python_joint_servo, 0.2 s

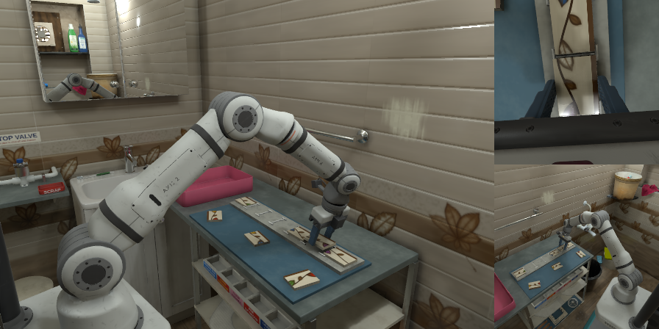R joints 17 45 81 22 57 -109, 676 -118 52, 6 31 -95, 98 -19 0, 55. Torso joints 481. Camera -126 -623 560, 67 69 -28, 71 -70 -1
arm.servo_j([0.302, 0.793, 1.418, 0.385, 1.003, -1.900])
arm.gripper.move(0.055)
torso.move(0.481)

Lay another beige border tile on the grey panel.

arm.servo_j([0.300, 0.805, 1.416, 0.388, 0.993, -1.903])
arm.gripper.move(0.047)
